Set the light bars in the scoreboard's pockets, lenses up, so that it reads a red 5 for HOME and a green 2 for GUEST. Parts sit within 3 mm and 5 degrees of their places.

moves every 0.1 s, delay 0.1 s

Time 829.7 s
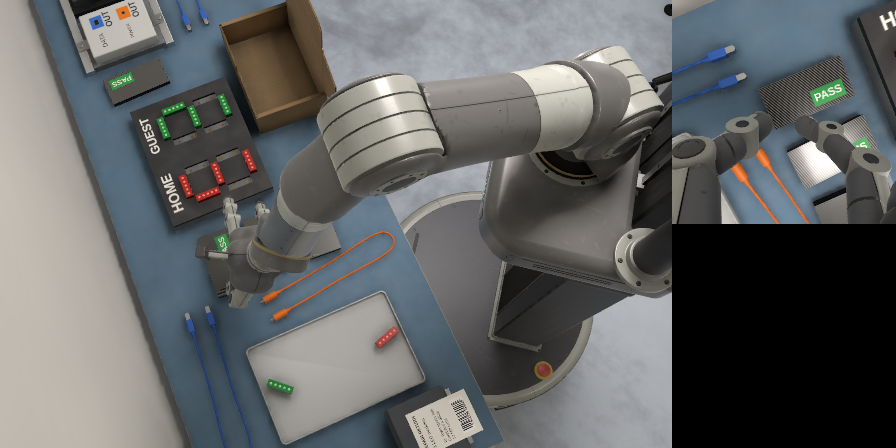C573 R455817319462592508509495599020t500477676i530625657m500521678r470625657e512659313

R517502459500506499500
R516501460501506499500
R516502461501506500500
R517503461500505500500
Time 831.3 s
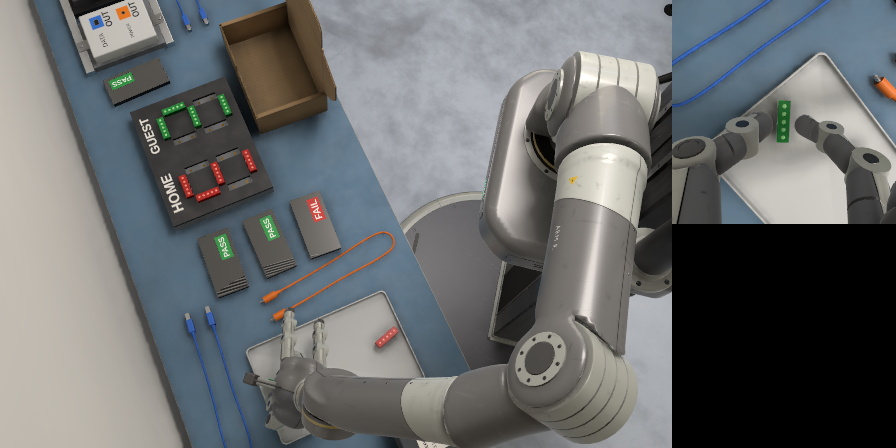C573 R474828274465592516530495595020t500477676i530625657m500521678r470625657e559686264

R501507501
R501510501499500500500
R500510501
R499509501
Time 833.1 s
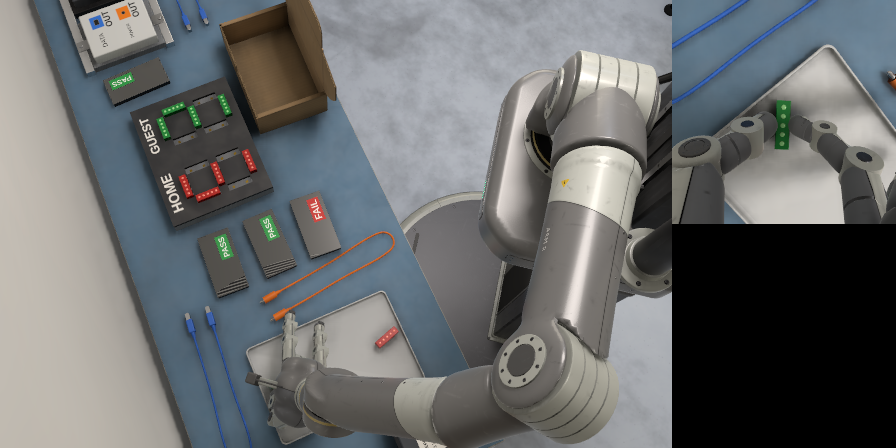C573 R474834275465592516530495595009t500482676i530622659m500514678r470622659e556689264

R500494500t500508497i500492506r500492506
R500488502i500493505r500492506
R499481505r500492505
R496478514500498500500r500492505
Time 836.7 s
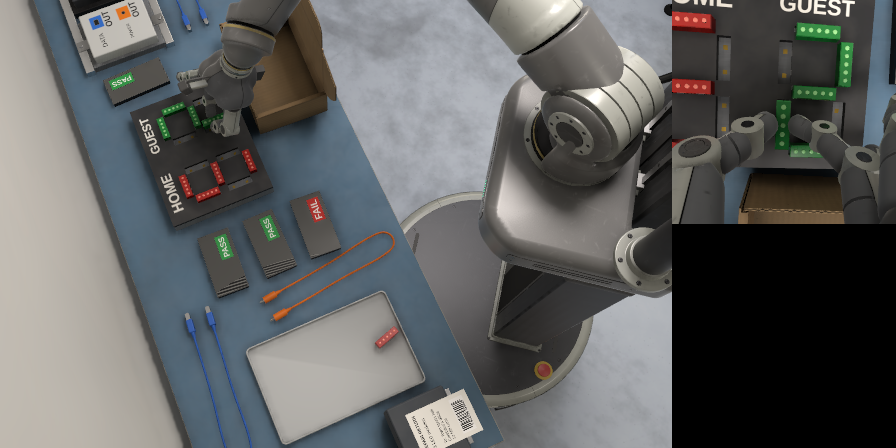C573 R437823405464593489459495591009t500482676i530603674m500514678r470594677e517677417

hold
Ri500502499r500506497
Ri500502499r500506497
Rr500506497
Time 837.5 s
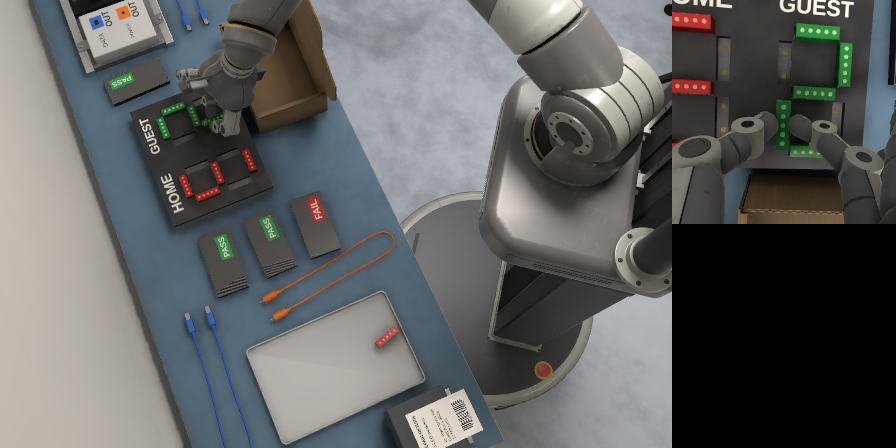C573 R437823405463592489459495591009t500482676i530607671m500514678r470610668e517677417

hold
R500502500i500504497r500509493
R500505500
R499507500r500508493
R499507500r500508493
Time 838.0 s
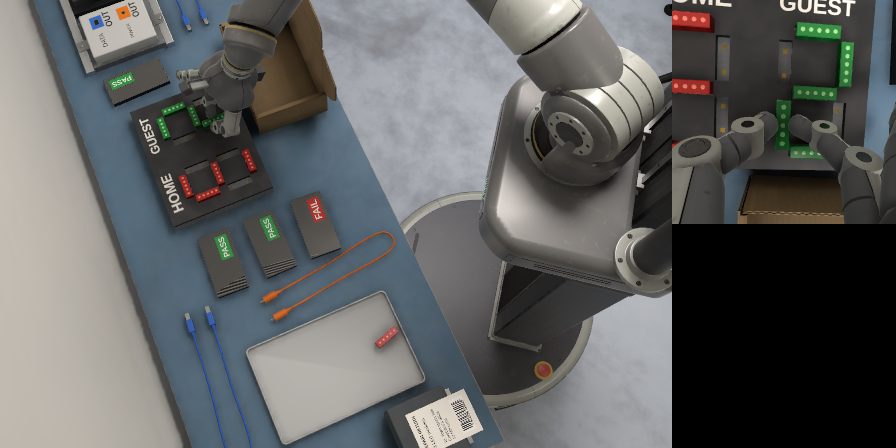C573 R437824405463592489459495591009t500482676i530607671m500514678r470618662e517678417

R500506500500501500500r500507494
R500505500
R500503500
hold
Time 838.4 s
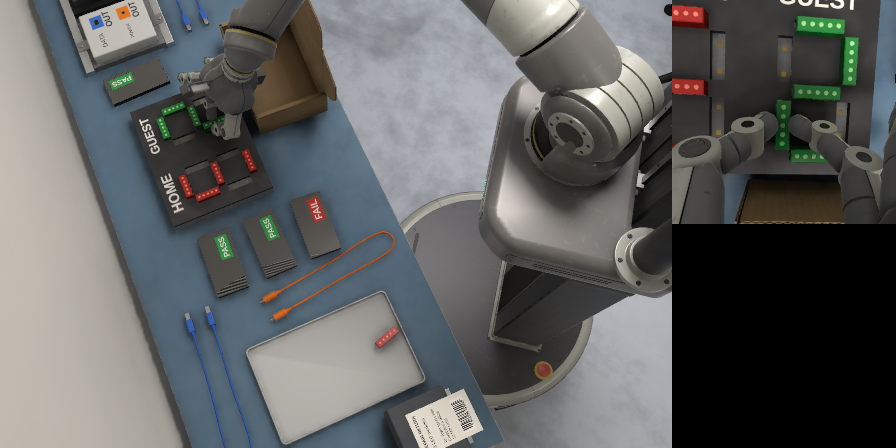C573 R437827405463592489460495591009t500482676i530607671m500514678r470626656e516680417

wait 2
Rt500504499i500502498m500494498
Rt500501500i500501500m500499500
Rt500498500m500501500
R500499500t500497500i500502499m500503500
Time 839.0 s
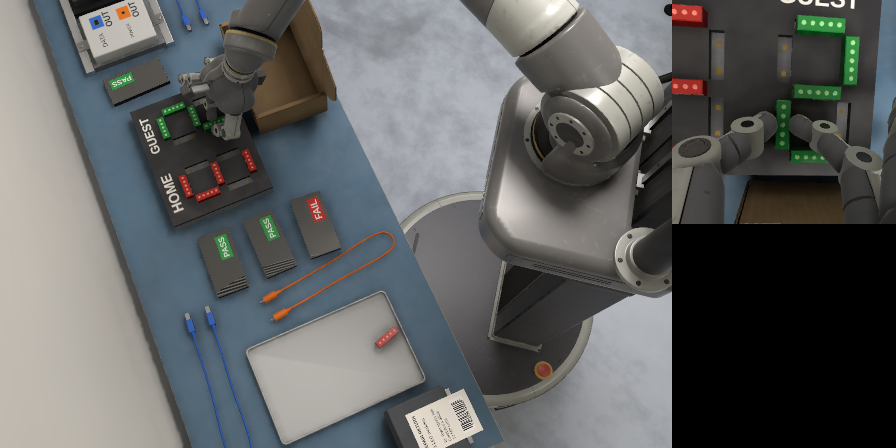C573 R437827405463592489460495591011t500481676i530606672m500515679r470626656e516680417

Rt500496499m500504499
R500499500t500496500i500499501
R500496500t500498500i500508495m500504500
R501492499i500509493r500499501
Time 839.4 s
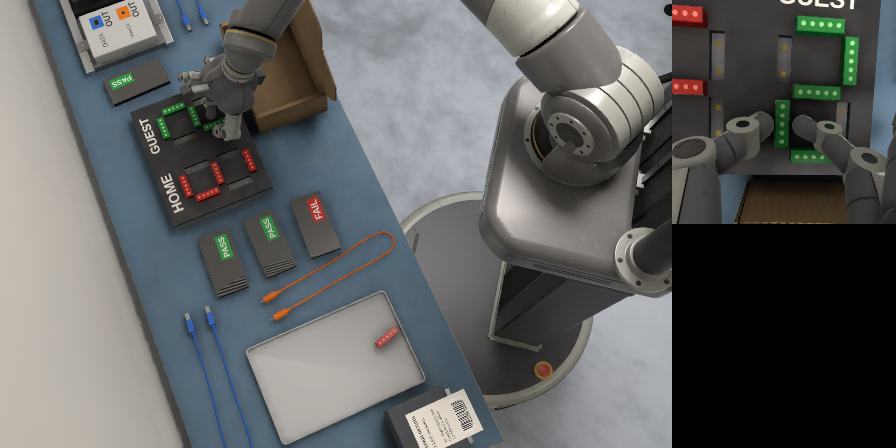C573 R437826405463592489460495591019t500477676i530608670m500519678r470626656e516679417

R503485497i500507495
R507480492i500511491
R516481482501499499500
R524485471501498499500i500509493
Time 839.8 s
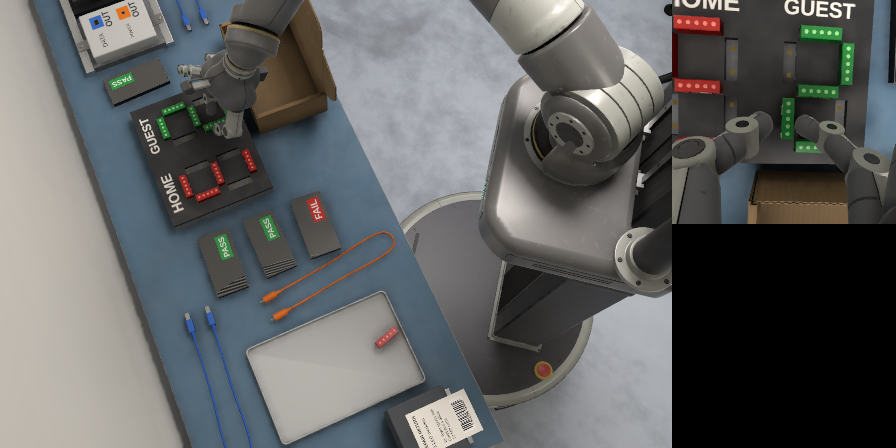C573 R441819401463592489459495591020t500477676i530617663m500521678r470625656e517670413

R528490463500497499500i500508493
R530494459500497498500i500505496
R529497457501497498500i500503497
R526499454501497498500e485483454
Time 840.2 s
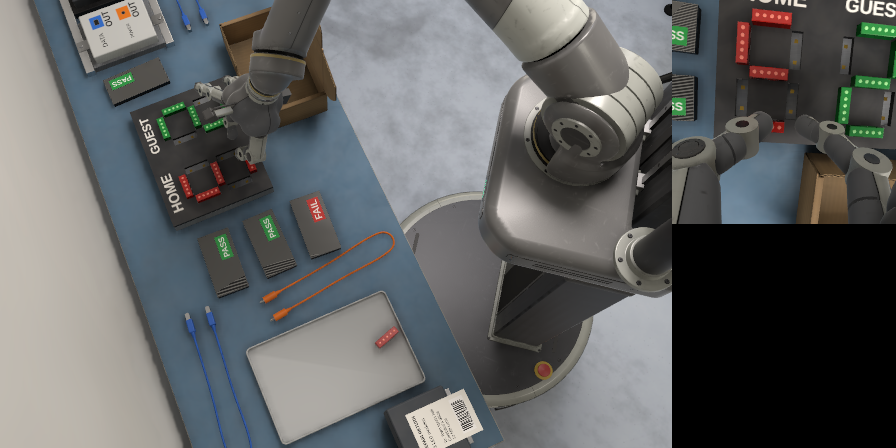C573 R454815384465593489455494589020t500477676i530624658m500521678r470625657e514659398

R525500453501496498500i500502498e485487452
R525501454501496498500e487489452
R524501454501497498500e489492452
R523501453501497498500e491494452
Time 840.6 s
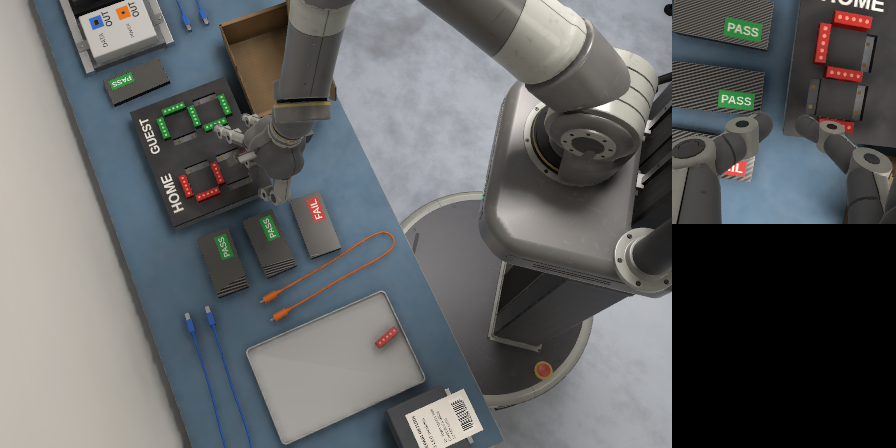C573 R464816366468594488451494587020t500477676i530623659m500521678r470625657e509655382

R524502452501496497500e493495452
R524502453501496498500e496496452
R525501454501496498500e499497452
R527501455501496498500e502497452
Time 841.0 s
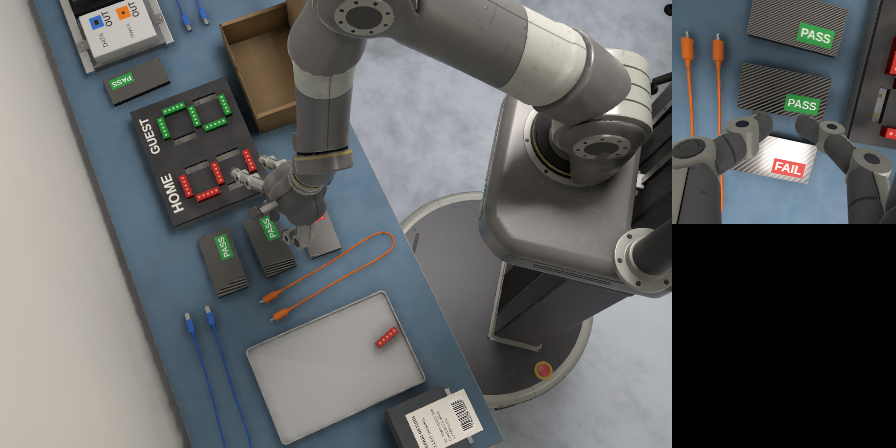C573 R476816342472595488446494584020t500477676i530623659m500521678r470625657e506652355

R528502456501496498500e504499452
R529502456501496498500
R531502458501496498500
R534502460501497498500
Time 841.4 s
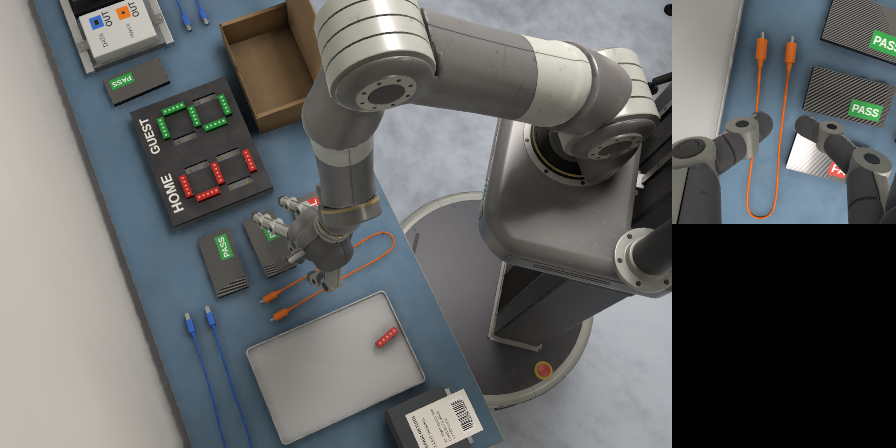C573 R489817323475596488441495580020t500477676i530623659m500521678r470625657e509652334

R537503463501497499500
R539504465501496499500
R540505468501497498500
R542507471501497498500
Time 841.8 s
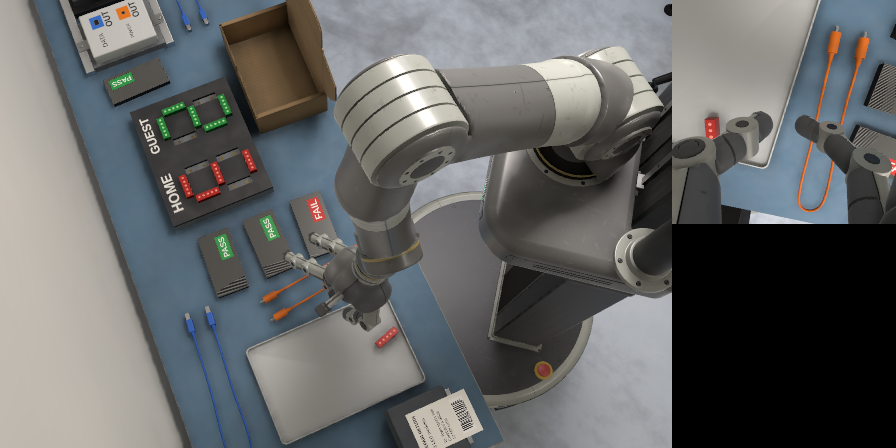C573 R506819307478597489437495577020t500477676i530623659m500521678r470625657e516653315

R540511476501497499500e515512462
R536514483501498499500e511516466
R526516489e504519475
R515516494500499499500e498519484
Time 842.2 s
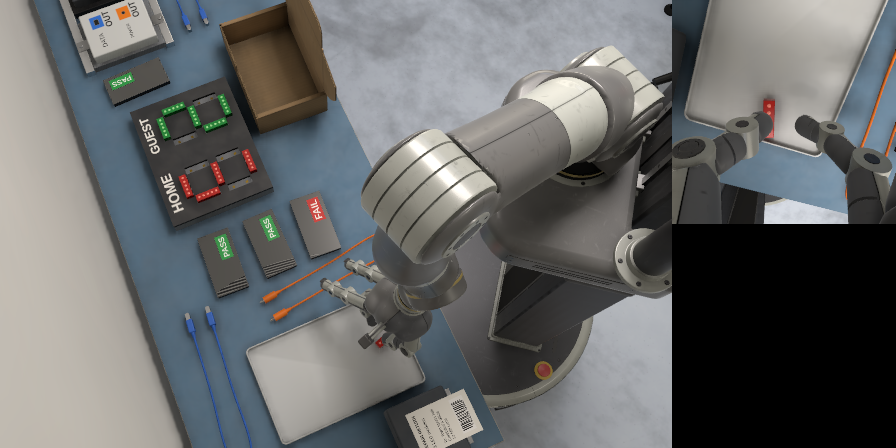C573 R522825299479597490435494575020t500477676i530623659m500521678r470625657e521660301

R507511498
hold
hold
hold
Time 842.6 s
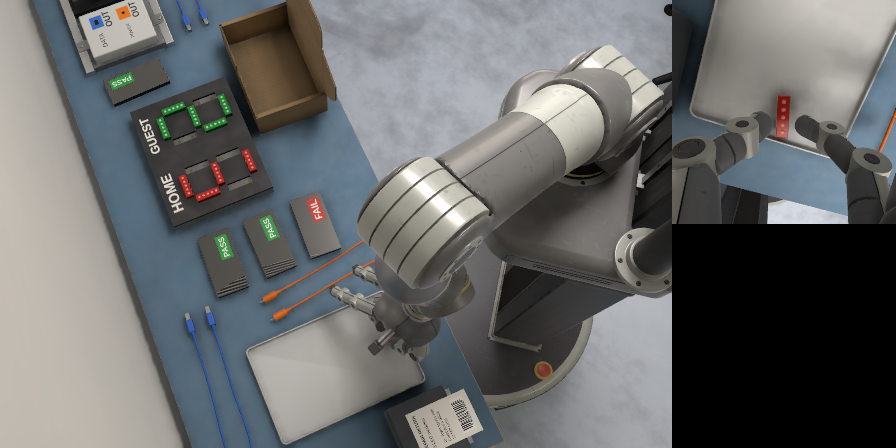C573 R524827299480597489434495575020t500477676i530623659m500521678r470625657e520663299

R499503500499500500500
R499508500
R499510500
R499510500
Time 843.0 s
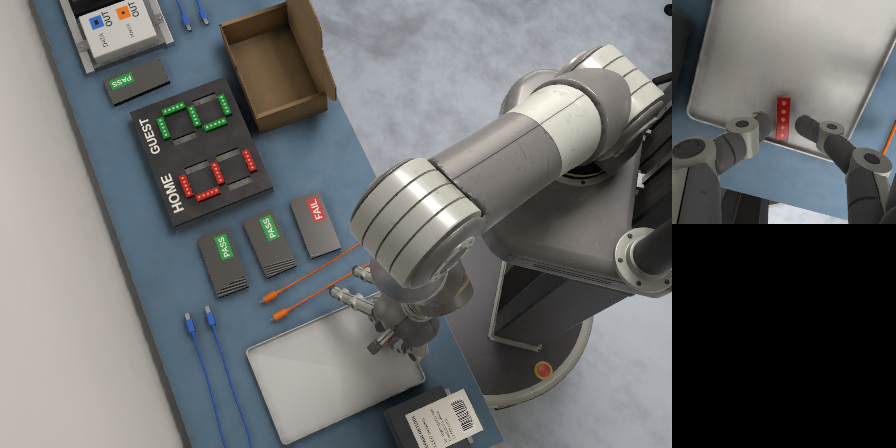C573 R523830299480597489434495575020t500477676i530623659m500521678r470625657e518666299

R500509500
R500508500
R500504500
hold
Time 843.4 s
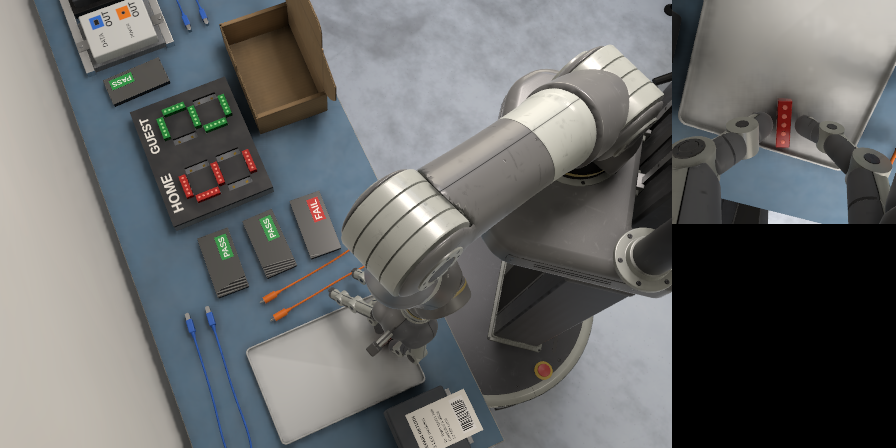C573 R523834298480597489434495575020t500477676i530623659m500521678r470625657e516670298

hold
hold
R500501500500501501500
hold
hold
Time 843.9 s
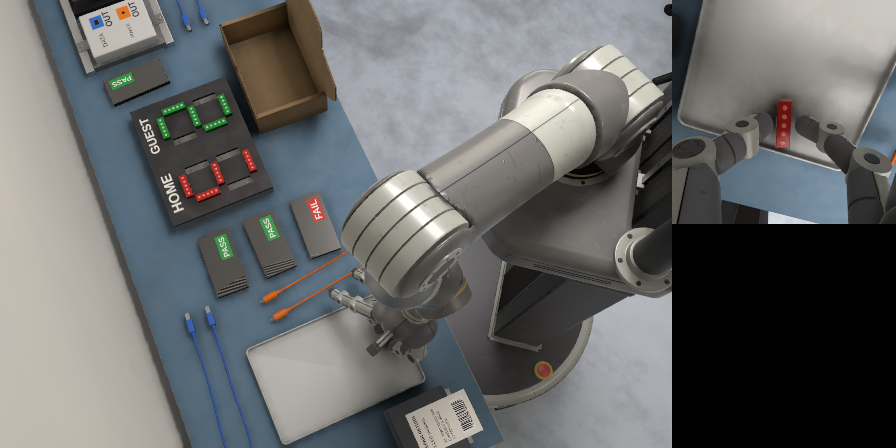C573 R523834298479597489435495575020t500477676i530623659m500521678r470625657e516671297

hold
Rt500505500i500502498m500495500
hold
Rt500505500m500495500
Rt500505500m500495500
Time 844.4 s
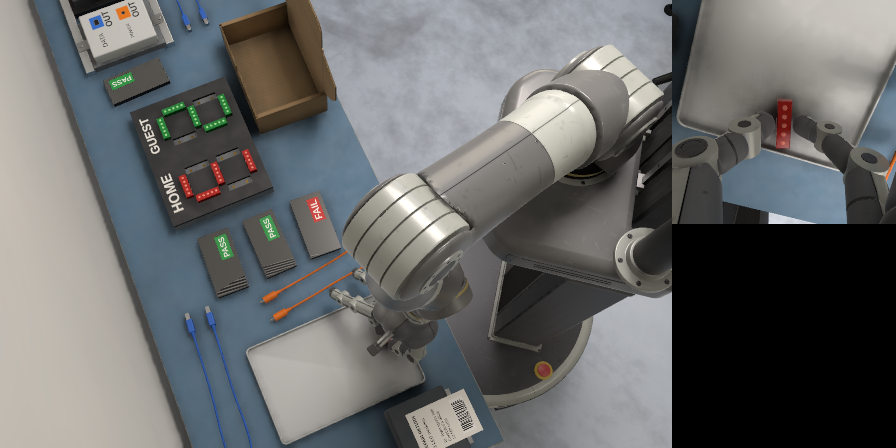C573 R523834298479597489435495575013t500481676i530622659m500517678r470625657e516671297

Rt500501500m500499500
Rt500503499i500502498m500495498r500498502
Rt500505498i500498501m500491496r500494505
Rt500507497i500494505m500488495r500493506
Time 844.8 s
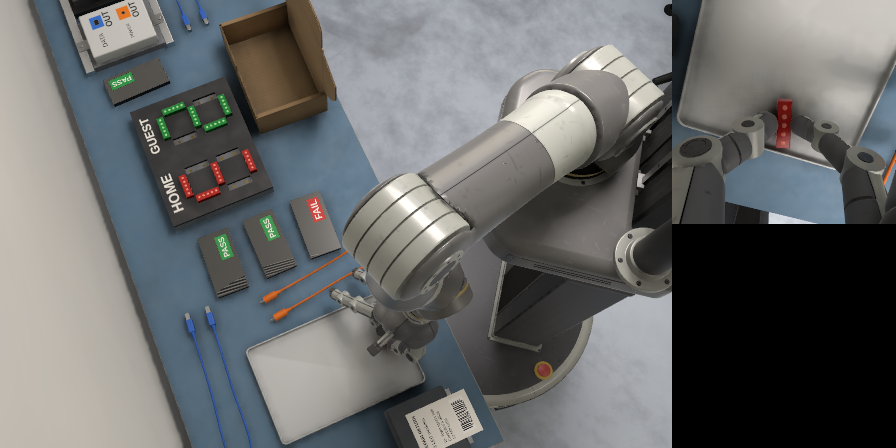C573 R523834298479597489435495575011t500482676i530622660m500516678r470625657e516671297

R500498500t500507497i500492506r500493506
R500494500t500508497i500494504m500488496r500492506
R499488502i500496503r500492506
R496481505i500499500r500492506
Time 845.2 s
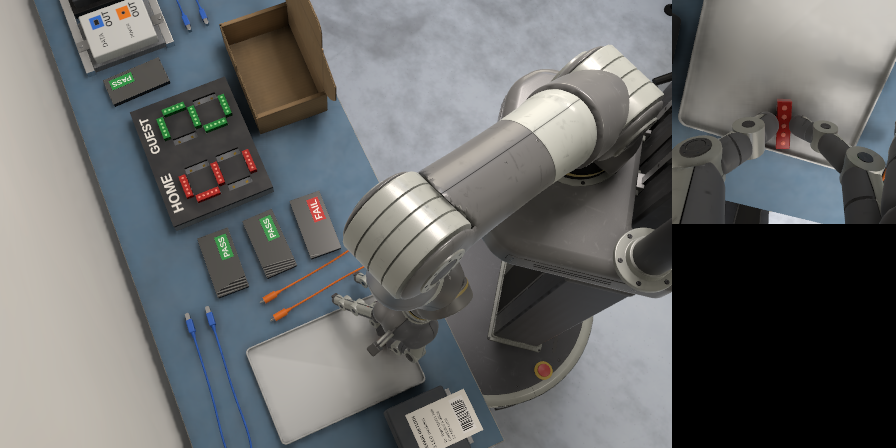C573 R523833298479597489435495575009t500483676i530609669m500515678r470616664e517669297

R487478511500501500500i500501499r500492505
R475479520500502500500
R467482528500502500500i500495503r500497502
R462486533500503500500r500495502e489483540
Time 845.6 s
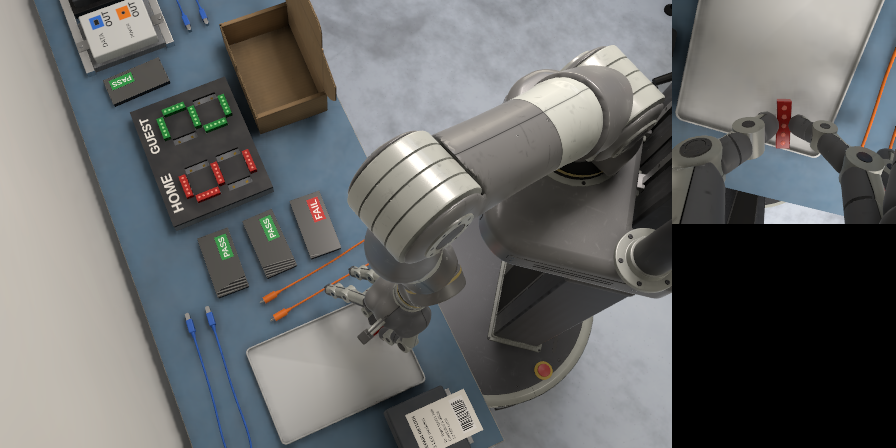C573 R517824303479597489436494577009t500483676i530608670m500515678r470606671e517659306

R460490536500504500500
R460492536500504500500
R461494538500504500500i500498501r500495502
R462495539500504500500r500494503
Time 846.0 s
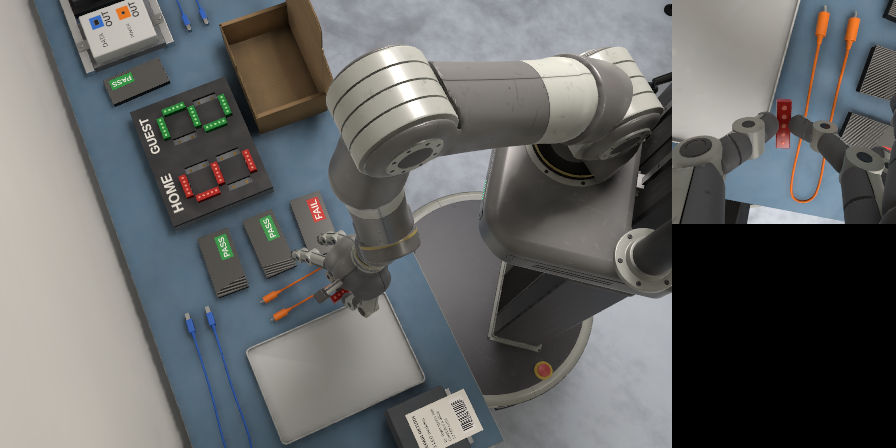C573 R498819321478597490440495580009t500483676i530603673m500515678r470600674e510652330

R464496540500504500500
R465496541500504500500i500498501
R465496542500505500500
R466496543500505500500
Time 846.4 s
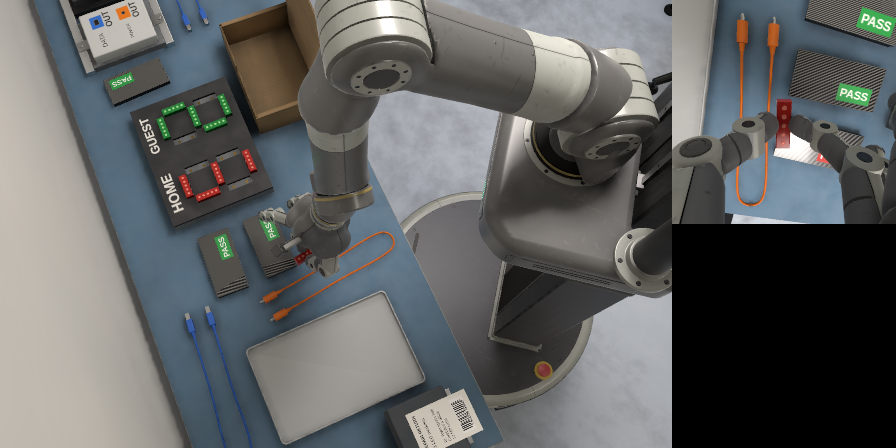C573 R482817339478597492446495584009t500483676i530601674m500515678r470595676e507651350

R467496543500504501500
R468497543500504501500
R468498544500504500500
R468498544500504500500
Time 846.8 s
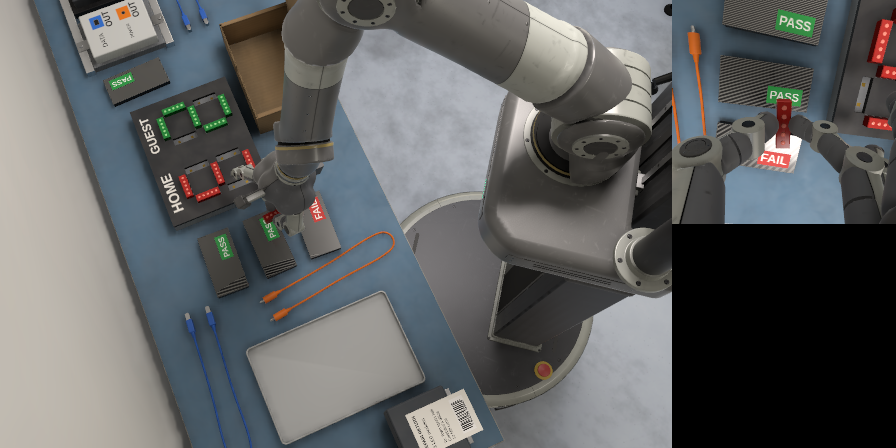C573 R467815358477597493451495587009t500483676i530600674m500515678r470595676e507653369

R468499545500504500500
R469502544500504500500
R470505541500503501500
R472508537500503501500
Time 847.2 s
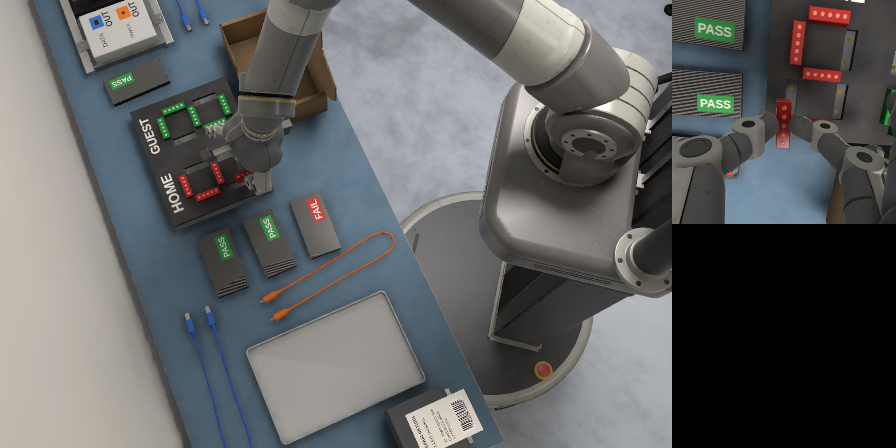C573 R454816375477597494456495590009t500483676i530600674m500515678r470595676e508657382

R478512529
R486516518500502501500
R493514510
R498506504
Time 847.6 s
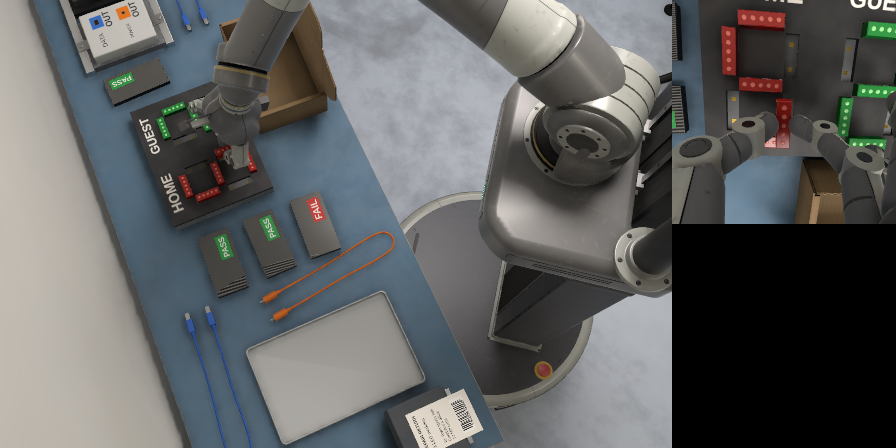C573 R444822389477597495459495591009t500483676i530600674m500515678r470595676e506667393

hold
hold
hold
Ri500503498r500506497
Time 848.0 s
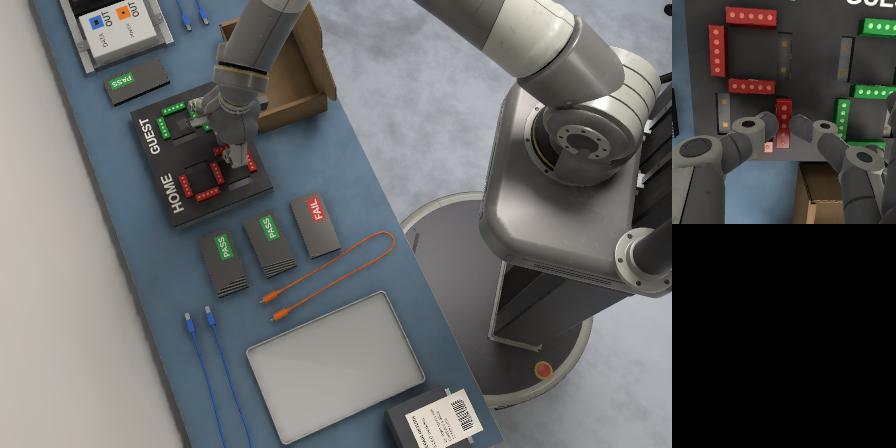C573 R444822389476597495459495591009t500483676i530600674m500515678r470595676e506667393

R500500500i500506497
Rr500506497
R500500500500500499500i500505497r500506497
Ri500505497r500506497
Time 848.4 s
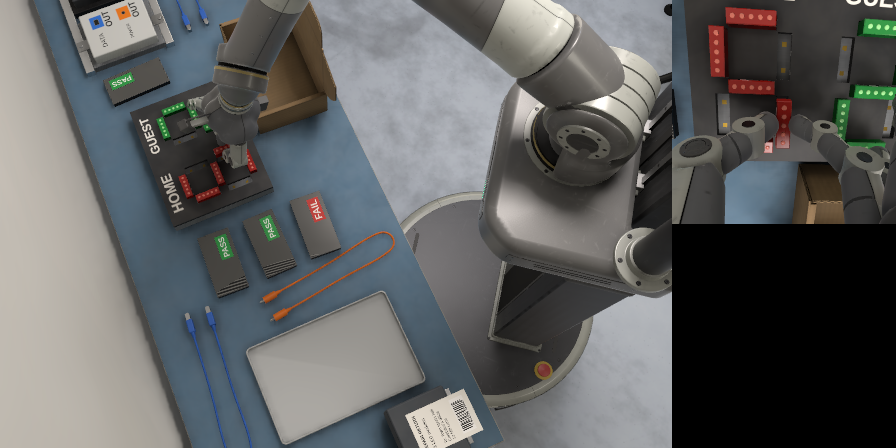C573 R444822389476597495460495591009t500483676i530606671m500515678r470601673e506668393

Rr500506497
Ri500504497r500505497
Rr500505497
hold
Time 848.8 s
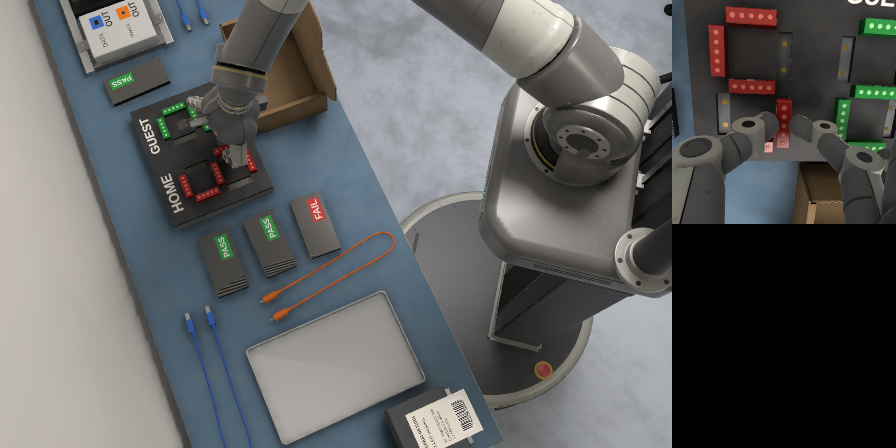C573 R444822389477597495459495591009t500483676i530611668m500515678r470607670e506668393

hold
R500503500r500511492
R500506500i500505497
R500508500
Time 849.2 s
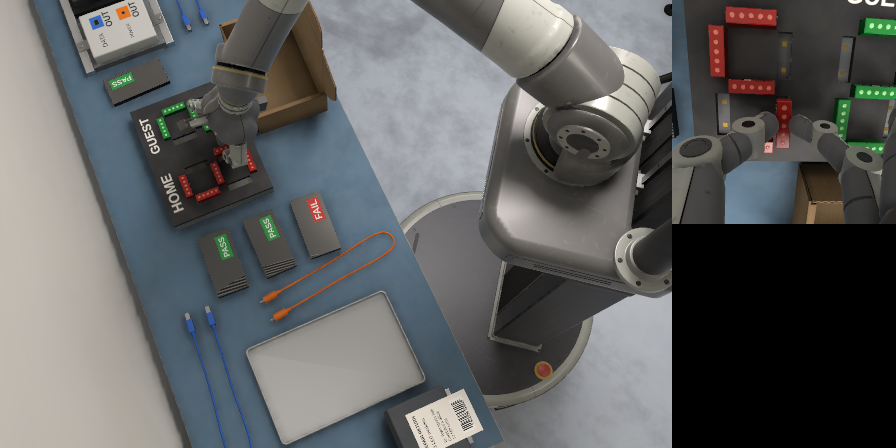C573 R444823389477597495459495591009t500483676i530607671m500515678r470613667e505668393

R499507500r500504496
R500506499i500504497r500504496
R500505499i500505496
R500503500
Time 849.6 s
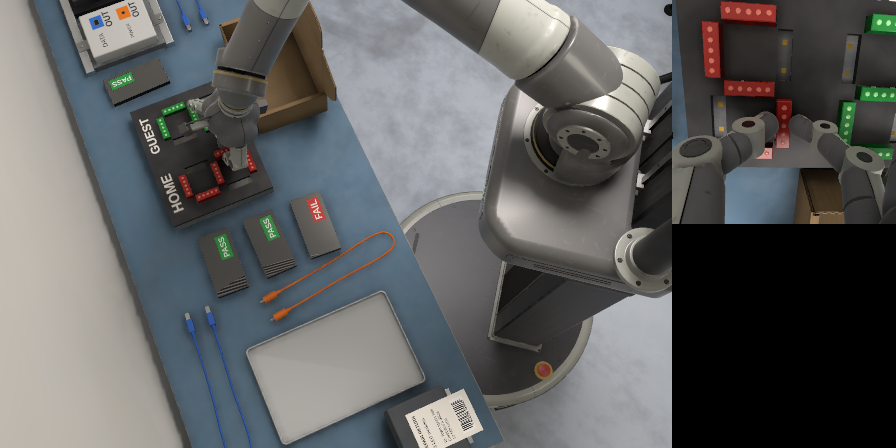C573 R444826389477597495459495591009t500483676i530612667m500515678r470619662e504671393

R500501500
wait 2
Rt500504499i500504497m500494498r500502498
Rt500501500i500499500m500499500r500501500
Rt500498500i500499501m500501500
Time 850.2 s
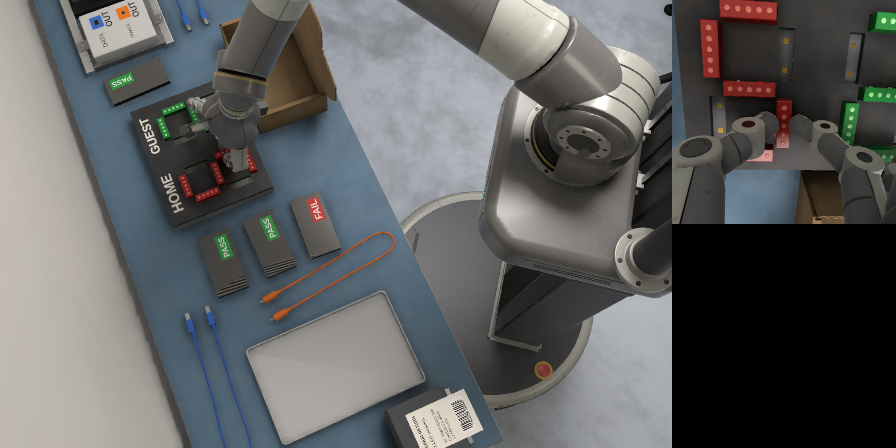C573 R444827389477597495459495591009t500482676i530618663m500515678r470618663e504671393

Rt500497500m500503500r500501499
Rt500496499m500504499r500499501
R500499500t500496500r500497502
R500496500i500503497m500503500r500502498
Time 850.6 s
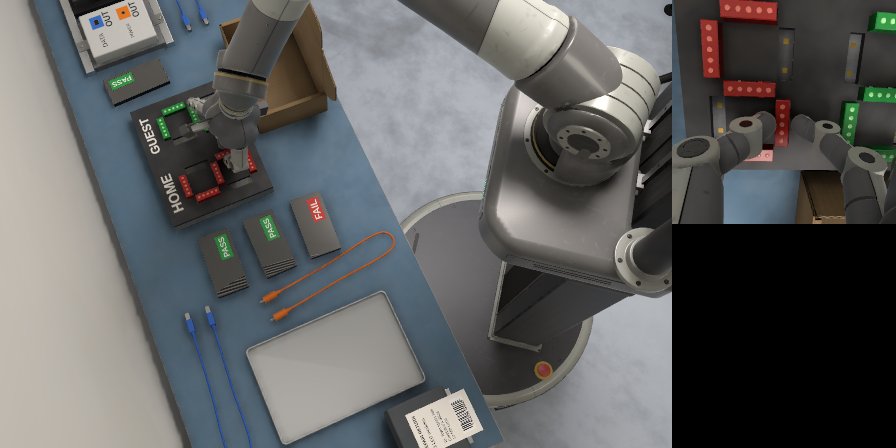C573 R444827389477597495459495591016t500479676i530616664m500518678r470619662e504671393

R501492500i500506495r500505496
R501486500i500507494r500507495e507489502
R501479500i500505495e510484502
R503469500i500503497r500502498e514476501
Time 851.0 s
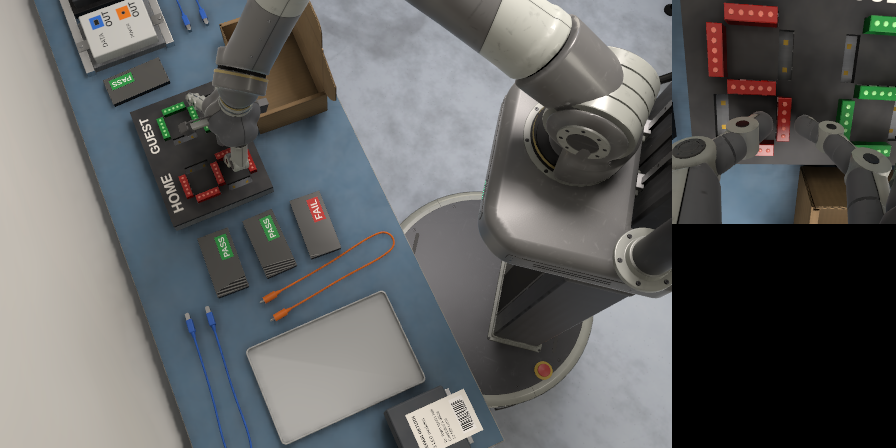C573 R444823389477597495460495591020t500477676i530621660m500520678r470623659e505668393

R506463499e518470500
R510459498e522467498
R514458497i500501499r500503497e526465498
R518462496e526468498
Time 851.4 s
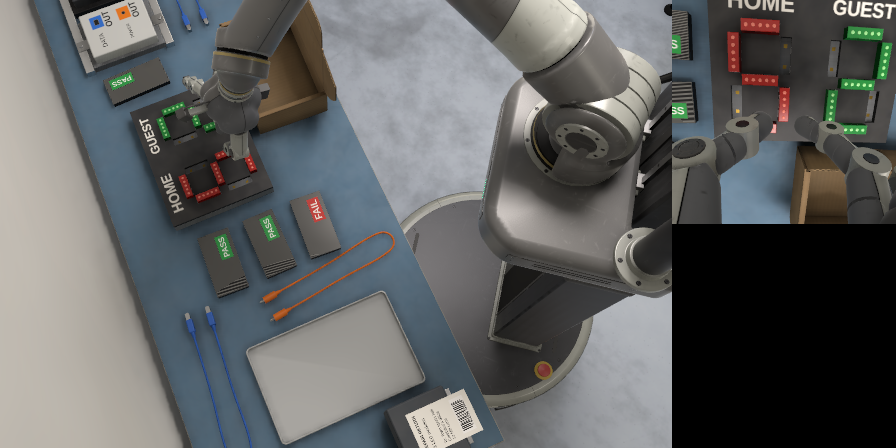C573 R447805388476597495460494591020t500477676i530624658m500520678r470622659e516651392

R521469496e525472497
R520479496e520479498
R517487497e515486498
R510494499e508493500
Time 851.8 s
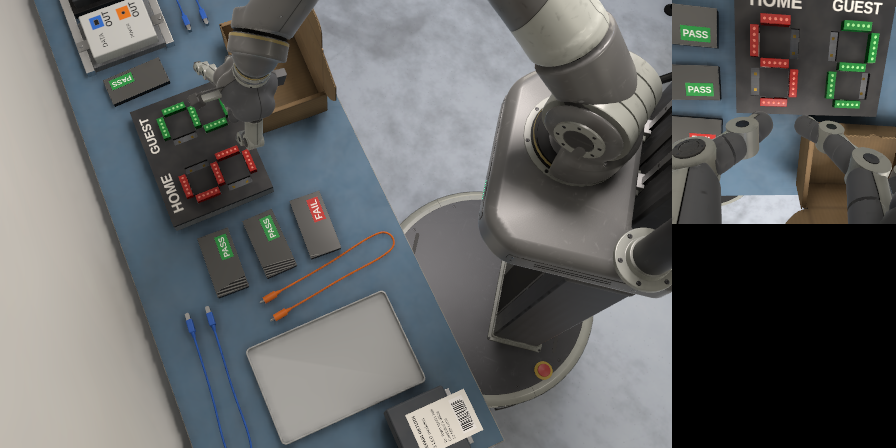C573 R456793387476597495460494591020t500477676i530624657m500520678r470623659e525641390

R503498499e502498501
Re500500501
hold
hold
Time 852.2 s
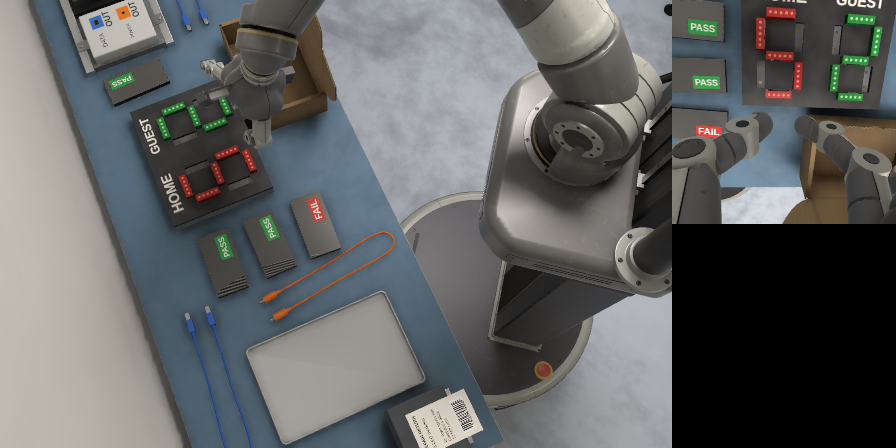C573 R457792386477597495459495591020t500477676i530624657m500520678r470622659e526641390

hold
hold
hold
hold
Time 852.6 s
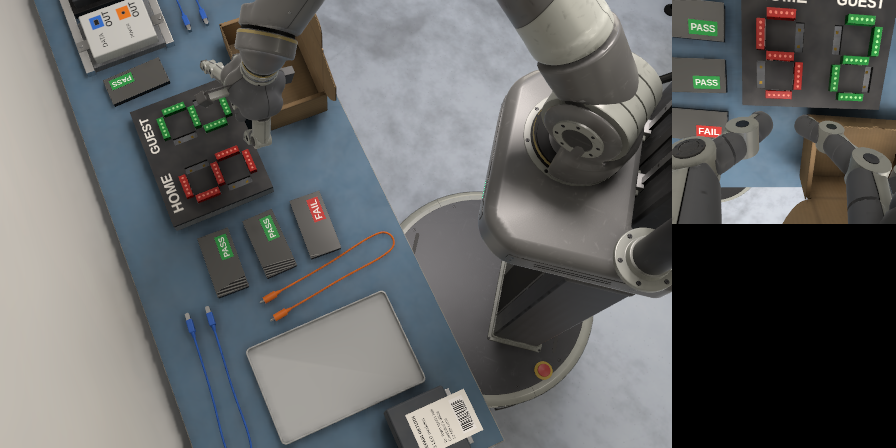C573 R457792386477597495459495591020t500477676i530624657m500520678r470622659e526641391

hold
hold
hold
hold
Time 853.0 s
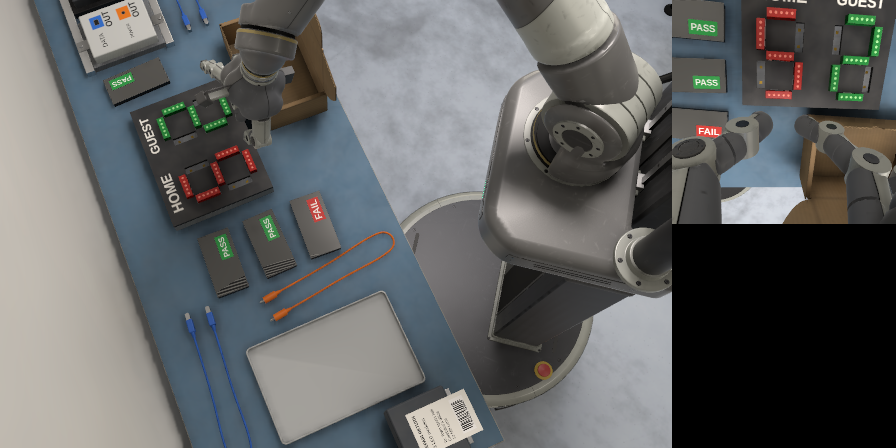C573 R457792387477597495459495591020t500477676i530624657m500520678r470622659e526641391

done
